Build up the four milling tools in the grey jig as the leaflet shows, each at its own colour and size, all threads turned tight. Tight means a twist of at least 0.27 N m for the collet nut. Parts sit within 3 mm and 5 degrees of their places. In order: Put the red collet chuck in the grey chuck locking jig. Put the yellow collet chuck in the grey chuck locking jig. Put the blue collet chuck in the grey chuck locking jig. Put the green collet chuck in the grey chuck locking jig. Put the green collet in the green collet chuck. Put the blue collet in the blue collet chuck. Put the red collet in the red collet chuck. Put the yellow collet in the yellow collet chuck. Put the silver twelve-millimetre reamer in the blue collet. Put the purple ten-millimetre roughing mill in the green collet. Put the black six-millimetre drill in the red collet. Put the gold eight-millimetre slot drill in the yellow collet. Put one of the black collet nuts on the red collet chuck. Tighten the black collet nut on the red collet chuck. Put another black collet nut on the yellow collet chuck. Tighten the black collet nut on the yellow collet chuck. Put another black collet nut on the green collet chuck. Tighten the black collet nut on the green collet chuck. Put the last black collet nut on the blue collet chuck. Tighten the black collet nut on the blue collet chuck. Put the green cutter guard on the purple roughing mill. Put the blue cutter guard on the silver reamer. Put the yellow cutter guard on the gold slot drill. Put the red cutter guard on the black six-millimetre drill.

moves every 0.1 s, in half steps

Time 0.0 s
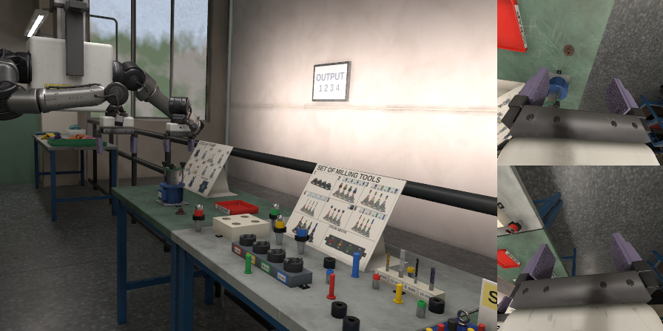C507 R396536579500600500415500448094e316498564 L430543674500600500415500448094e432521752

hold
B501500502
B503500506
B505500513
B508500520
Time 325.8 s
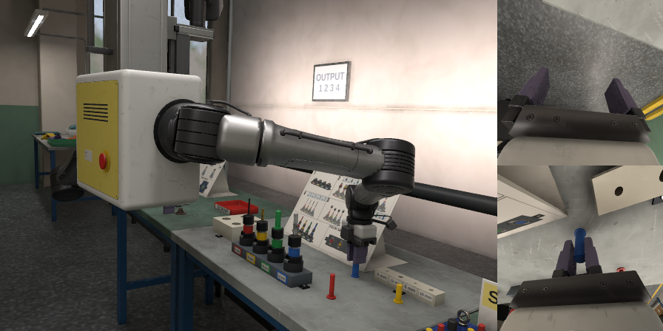C507 R580602531500600500539500408017e571524456 L428587598500600500562500421094e351565592

R500466500e503476493
R500436500e506462491
R498412500e507452487
R494392499e505442483
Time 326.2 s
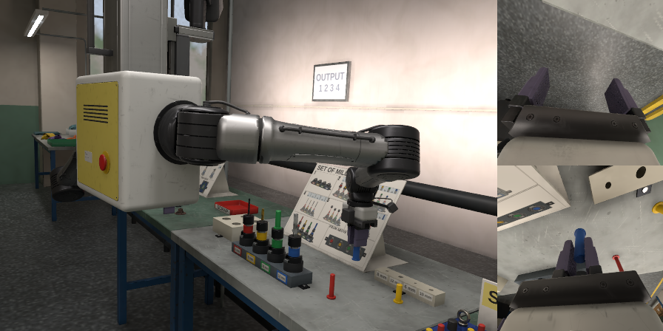C507 R579587531500600500539500408017e572517454 L429587598500600500562500421094e351565592

R491384496
R485386495
R477396494
R471408494
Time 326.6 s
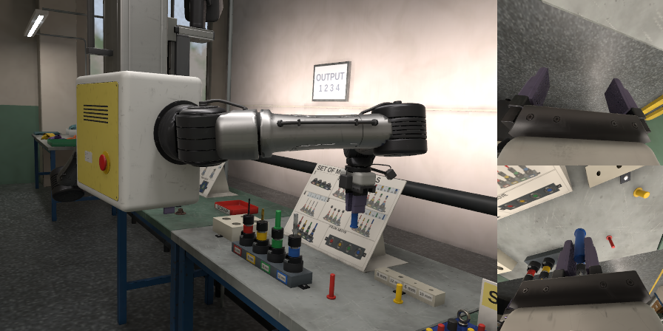C507 R575563530500600500539500408017e572506450 L429587598500600500562500421094e351565592

R467420494e497454485
R461434491
R455444490
R447460488
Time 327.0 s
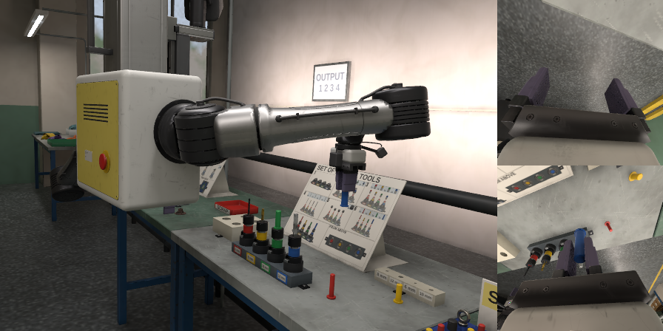C507 R566549528500600500539500408017e572498447 L429587598500600500562500421094e351565592

R442472485
R430486483
R420496481
R412502480e497488504
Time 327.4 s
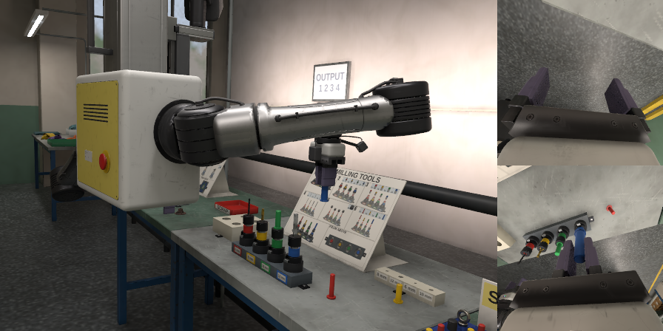C507 R551547524501600500539500408017e571495445 L429587598500600500562500421094e351565592

R410506479
R422514481
R440518485
R461522491
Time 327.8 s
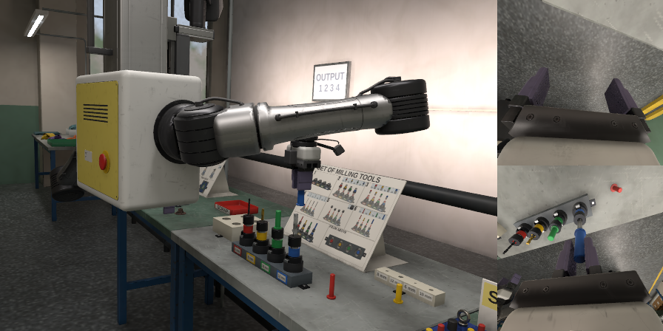C507 R535550521500600500539500408017e571494447 L428586598500600500562500421094e351565592

R480522496
R494518501
R500512500
hold
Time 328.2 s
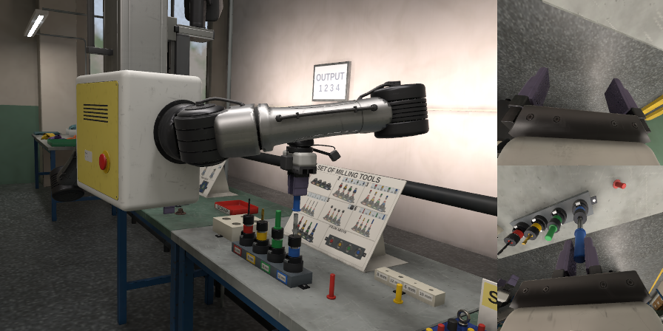C507 R534553520500600500539500408017e571496449 L428586599500600500562500421094e351565592

hold
hold
R500508500
R500520502
R500530502
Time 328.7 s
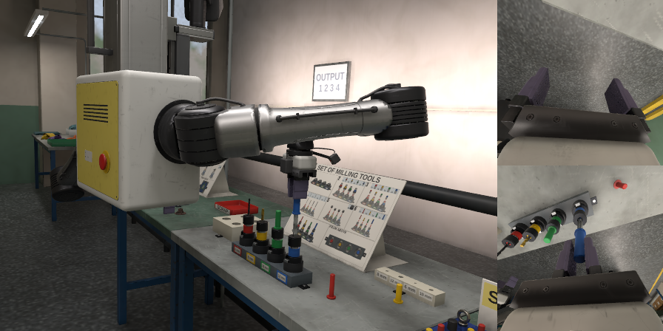C507 R534556520500600500539500408017e572498449 L428587598500600500562500421094e351565592

R500534500
R500536500
R500536500
R500536500e501514506
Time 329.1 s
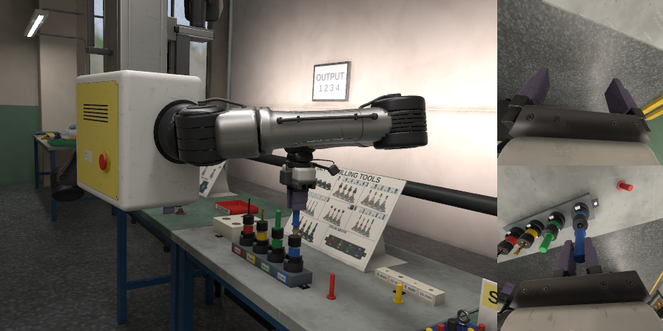C507 R534564520500600500539500408017e572502450 L428586598500600500562500421094e351565592

R500534500
R500530500502500500500
R500526500
R500518500
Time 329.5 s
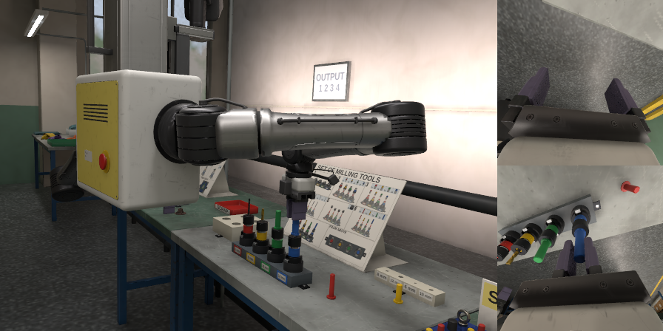C507 R534570520500600501539501408017e572505450 L428587598500600500562500421094e351565592

R500510500
R500504500
hold
hold
R500502500500500500517
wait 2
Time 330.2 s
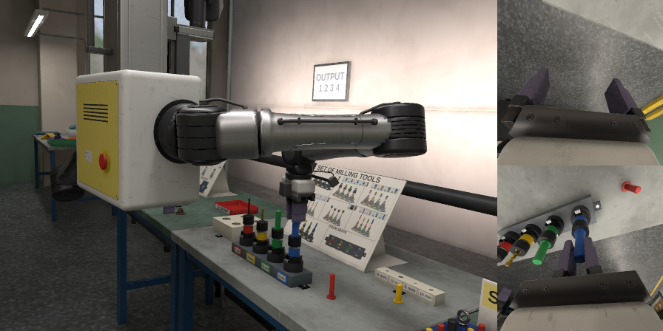C507 R534571520500600500539501408018e572506450 L429587598500600500562500421094e351565592

hold
hold
hold
hold
hold
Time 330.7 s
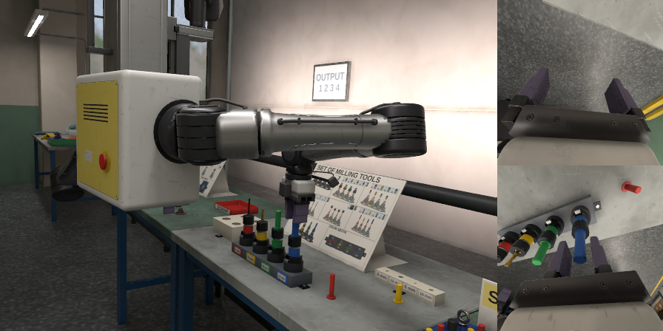C507 R534571520500600501539501408034e572506450 L428586598500600500562500421094e351565592

R500486500
R500470500
R500456500
R504452499500500500504
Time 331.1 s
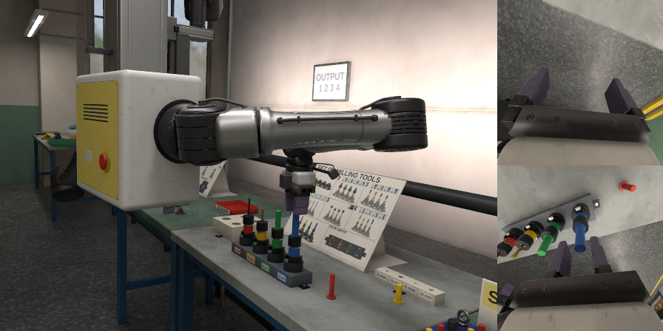C507 R534564520500600501539501408034e572503450 L428586598500600500562500421094e351565592

R520456492
R540468481
R569478466e495488438
R596486457e495496420
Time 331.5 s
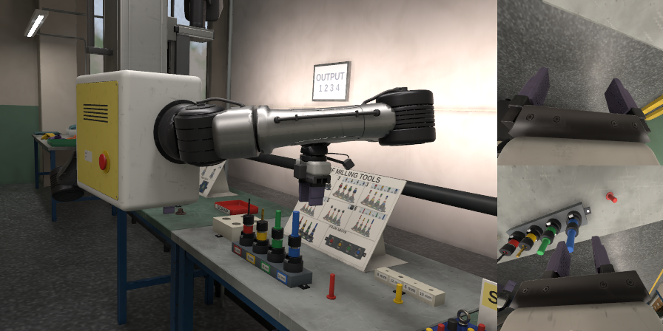C507 R545557515500600501539501408038e572500441 L428587599500600500562500421094e351565592

R611492450e491506419
R616500446e488508424
R612502448
R605500452
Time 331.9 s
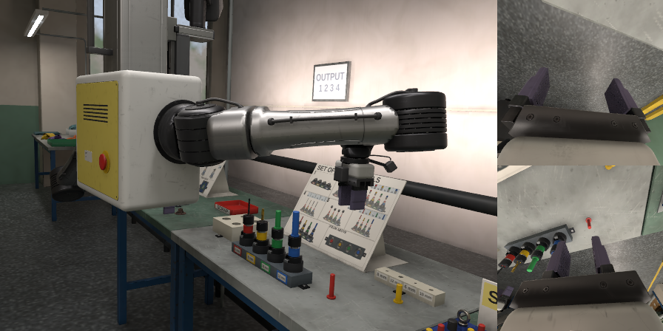C507 R569557504499600501539501408038e569501424 L428587598500600500562500421094e351565592

R591504460
R578510466
R566520472
R557530476
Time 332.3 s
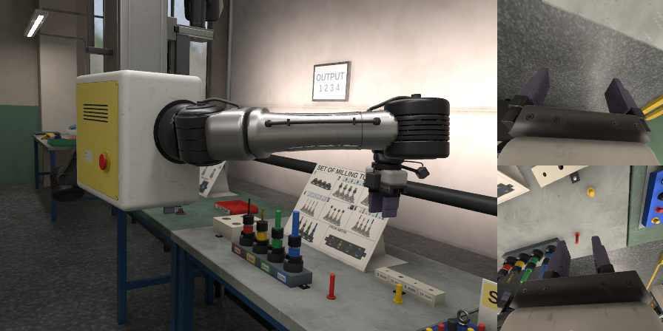C507 R585560497499600501539501408038e568504418 L428587598500600500562500421094e351565592

R549544479
R543556479e500516498
R534570484e503516507
R527580489
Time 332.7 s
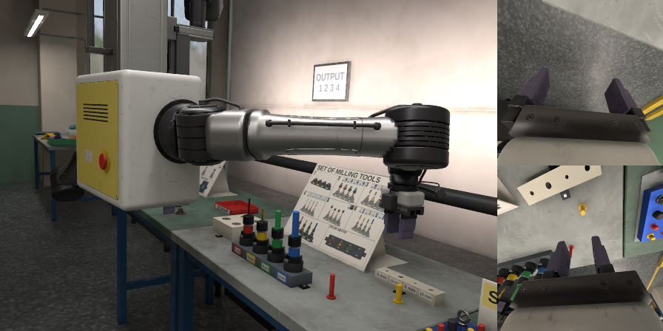C507 R594573493499600500539501408038e568508417 L429587598500600500562500421094e351565592

R520588492
R514588492
R507578495
R504562499
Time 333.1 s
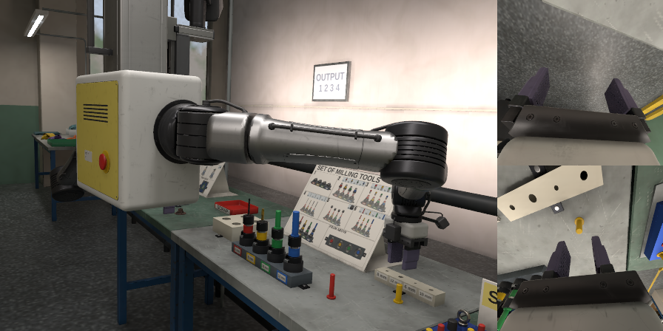C507 R597591492500600501539501408038e569515420 L428586598500600500562500421094e351565592

R502546500
R502532500
R500518500
R500508500
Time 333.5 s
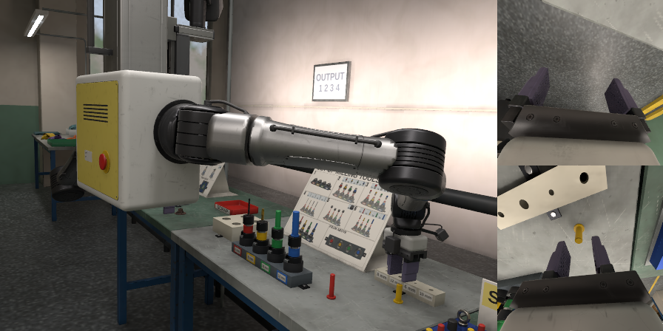C507 R597597492500600501539501408038e569518422 L428586598500600500562500421094e351565592

R500504500
hold
hold
hold
R500506502498500500500
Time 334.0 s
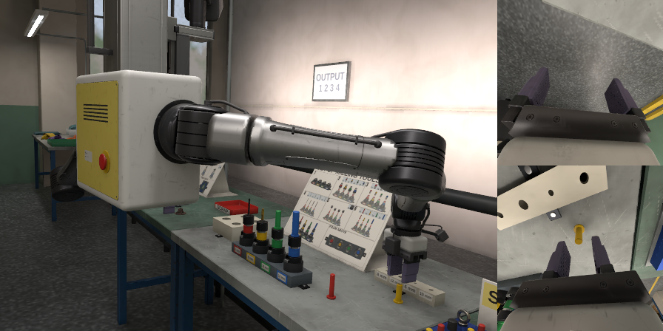C507 R597597492500600501539501408038e569519422 L428586598500600500562500421094e351565592

R497516504
R497528504e503506515
R498536502
R500534500
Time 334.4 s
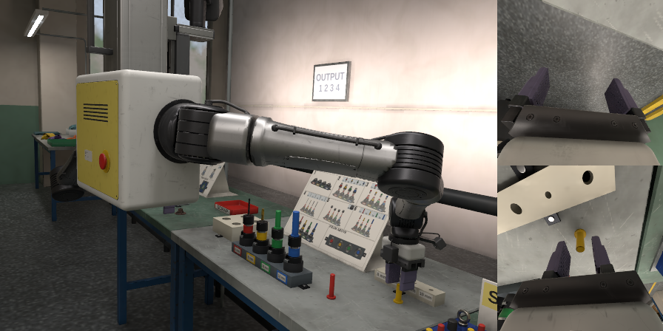C507 R596604492500600500539500408038e570520424 L428586598500600500562500421094e351565592

R500528500
R500518500
R502512500
hold
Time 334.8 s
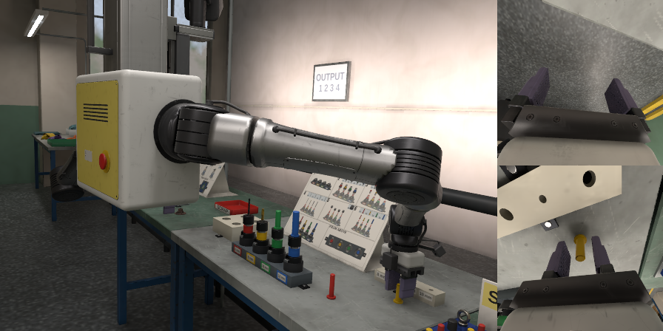C507 R597607492500600500539500408038e570522426 L428587598500600500562500421094e351565592

hold
R498500500500500500469
hold
hold
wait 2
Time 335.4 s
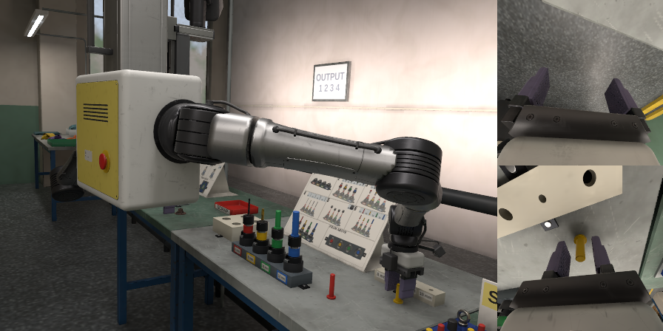C507 R596607492500600500539500408038e570523426 L428586598500600500562500421094e351565592

hold
hold
hold
hold
